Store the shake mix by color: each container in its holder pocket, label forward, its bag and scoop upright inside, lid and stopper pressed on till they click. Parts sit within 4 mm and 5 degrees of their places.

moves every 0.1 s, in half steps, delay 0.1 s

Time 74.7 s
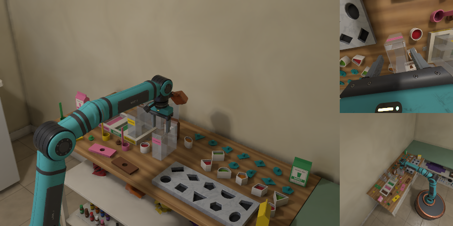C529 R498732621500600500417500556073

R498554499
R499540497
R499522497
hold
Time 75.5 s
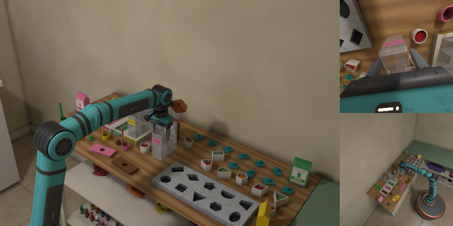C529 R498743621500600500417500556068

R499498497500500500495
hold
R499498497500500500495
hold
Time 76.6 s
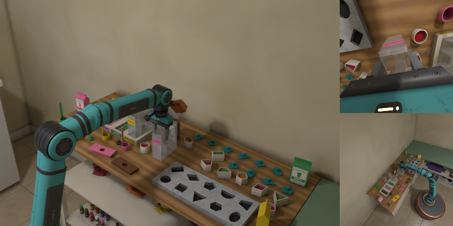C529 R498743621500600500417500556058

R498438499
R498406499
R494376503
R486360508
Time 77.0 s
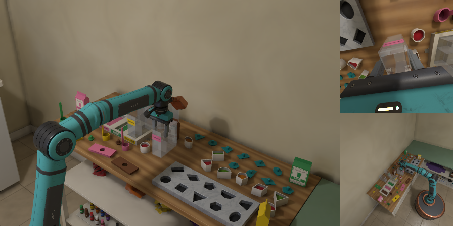C529 R498734621500600500417500556058

R474354522
R459358536
R441370552500502500500
R426384566
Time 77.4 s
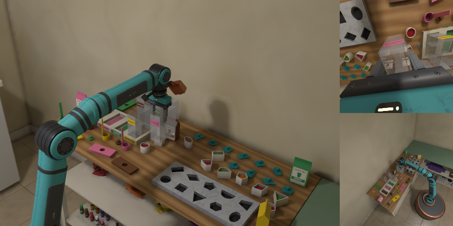C529 R495716624500600500417500556058

R410404578
R402424589502502501500
R393446596
R389460598502502501500
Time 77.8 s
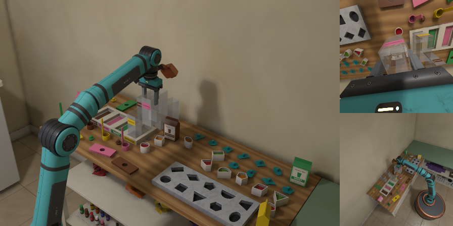C529 R481699637500600500418500557058

R386474601500502500500
R385486603500504500500
R385496603
R385504603
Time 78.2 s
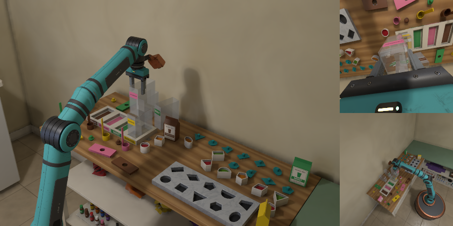C529 R464695653500600500419500558058

R387512604502502501500
R388520602502502501500
R388530600
R390542597502502501500
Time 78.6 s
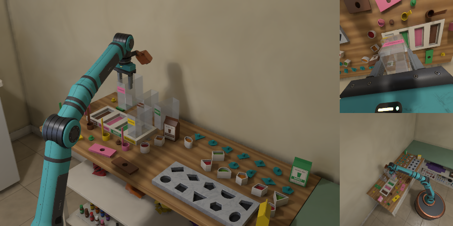C529 R447698669500600500419500559058

R395558592
R404576586500502500500
R417596575500502500500
R432612560
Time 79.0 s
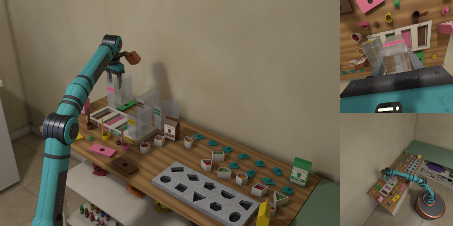C529 R431707683500600500420500560058

R451620541
R470618524502502501500
R482596511
R491570504
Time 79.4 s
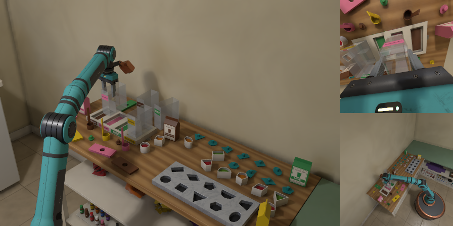C529 R424725690500600500420500560058

R496540500
hold
hold
hold
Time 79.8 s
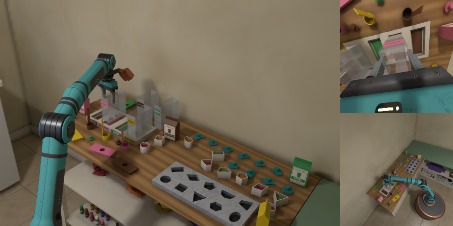C529 R423733691500600500420500561058

hold
R499500497
R501506498
R501512498
R501516498
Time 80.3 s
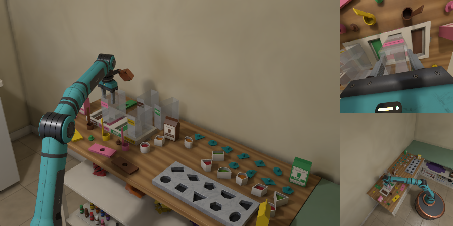C529 R423733691500600500420500561058

R499520497
R499522497
R499524497
R499522497
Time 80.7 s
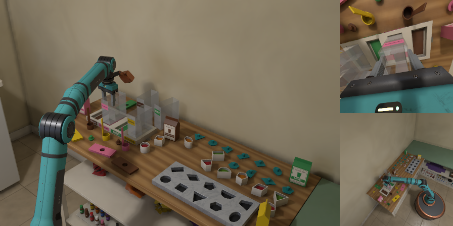C529 R423737691500600500420500561058

R499520497
R499514497
hold
hold
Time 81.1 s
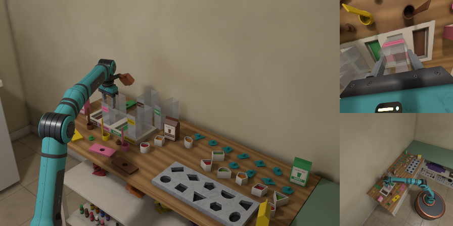C529 R423741691500600500420500561058

hold
R499498497
hold
R499500497
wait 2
R499502497500500500512
hold
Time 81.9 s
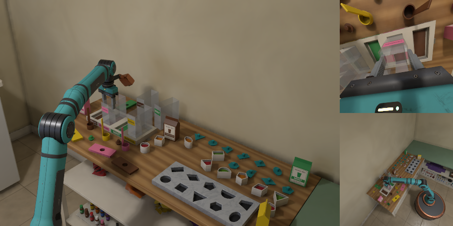C529 R423741691500600500420500561058

R499500497
hold
R499488497
R499478497
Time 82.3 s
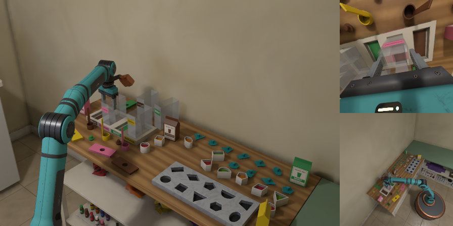C529 R423741691500600500420500561070

R499454497
R502424497
R511406497
R527402497504502497500
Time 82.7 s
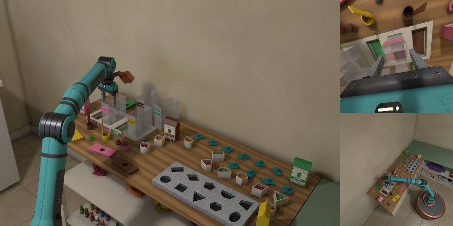C529 R423735691500600500420500561070

R554416498505504496503
R585438500509506492500
R615462500512510491500
R638484500514512487500
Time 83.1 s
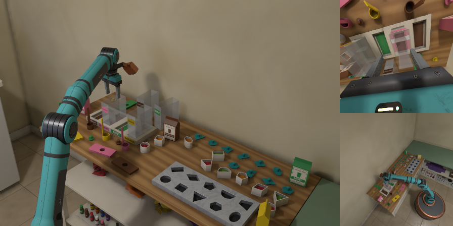C529 R434722691503600504422500563073

R651500500515512486500
R657508499515512486500
R659514500516512484500
R661516499516512484500
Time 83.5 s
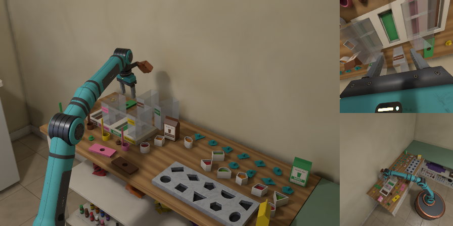C529 R457723692510599511426500568073

R661516499516514484500
R661516499516514484500
R656516501516514484500
R645514499513512485500
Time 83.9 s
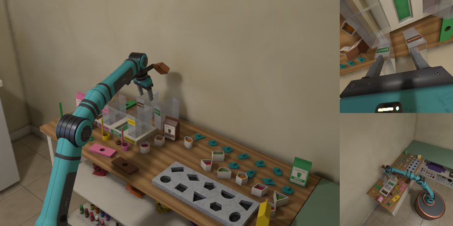C529 R481726692519597518431500573073

R620510499512510486500
R592508499
R558504498507504492500
R531500497
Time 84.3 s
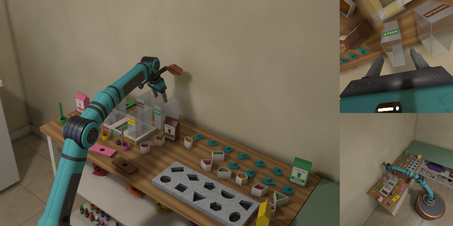C529 R497728693525594522435500576073

hold
hold
hold
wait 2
R499494497
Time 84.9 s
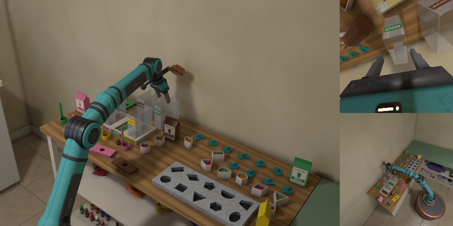C529 R499728693526594523435500576073

hold
hold
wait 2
R497504498
R495514502
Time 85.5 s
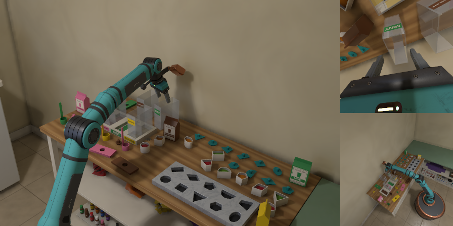C529 R499728693526594523435500576073

R493534501
R495552502
R496562500
R497564498
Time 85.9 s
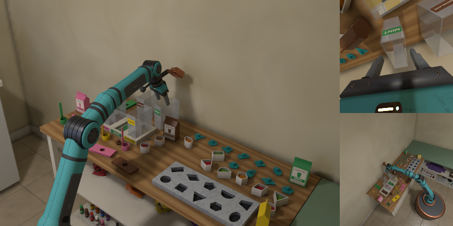C529 R498735694526594523435500576073

R498552499
R499538497
R499522497
hold
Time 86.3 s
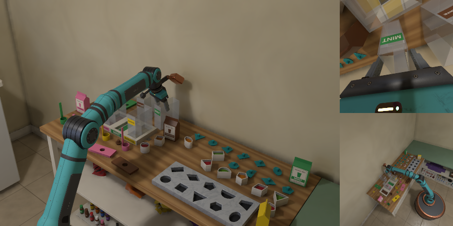C529 R498742694526594523435500576073

hold
R499498497500500500495
R499496497
R499496497500500500495
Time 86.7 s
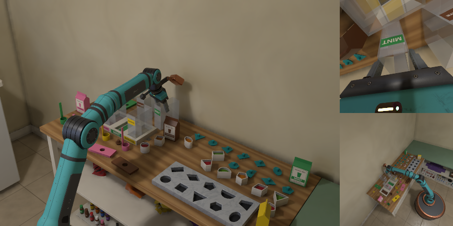C529 R498743694526594523435500576068

hold
R499496497500500500495
hold
R499496497500500500495
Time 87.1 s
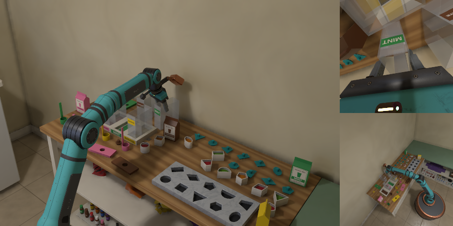C529 R498743694526594522435500576058

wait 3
R499484497
R499468497
R499436497
R499406497
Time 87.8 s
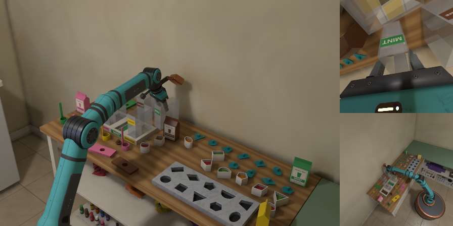C529 R498741694526594522435500576058

R499374497
R499356497
R497344496
R492342493
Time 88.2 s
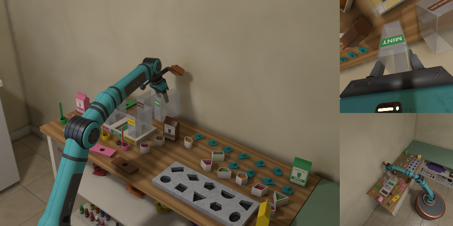C529 R498723694526594522435500576058

R478348490500498500500
R460358485500496500500
R432380478501492498500
R409402470501490498500
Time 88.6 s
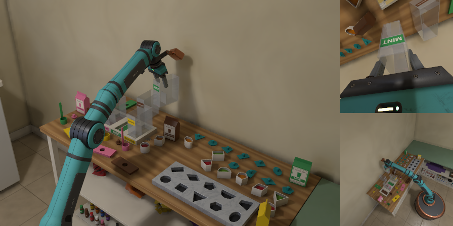C529 R495701693525594522434500575058

R384430462501486498500
R366454457500486500500
R355482455502484501500
R354504454502484501500
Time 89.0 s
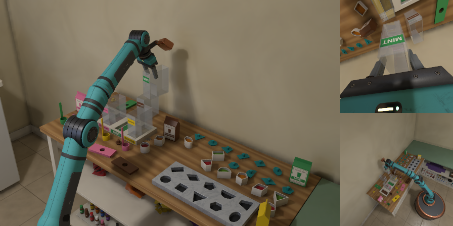C529 R478690688525594524429500571058

R360532455502484501500
R370556459500486500500
R387584464500488500500
R405606469500490500500
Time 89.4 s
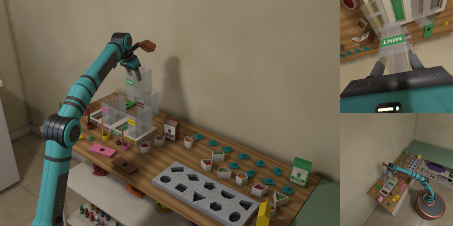C529 R457695682523594526424500565058

R427626475500492500500
R447636479499494502500
R465636485
R478628490
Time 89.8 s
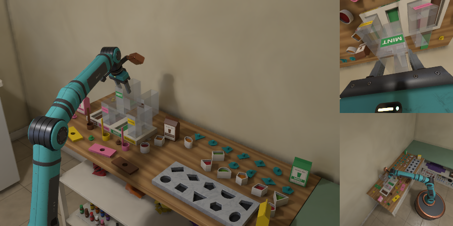C529 R446715678521594527421500561058

R488600493502498501500
R494572494
R497540496
hold
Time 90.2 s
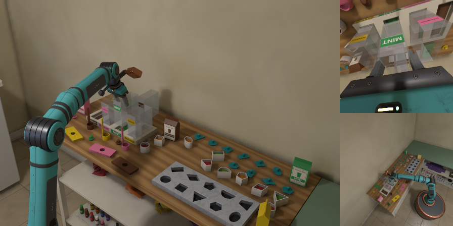C529 R444731678521594527420500561058

hold
hold
hold
R500500496
R500504496
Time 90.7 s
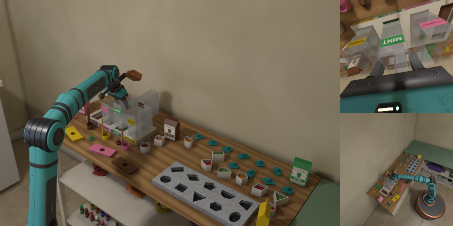C529 R444732678521594528420500561058

R500512496
R499516497
R499522497
R499524497
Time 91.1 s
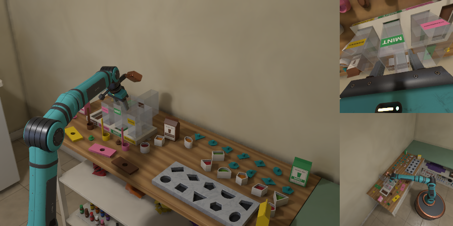C529 R444734677521594528420500561058

R499524497
R499520497
R499516497
R499514497
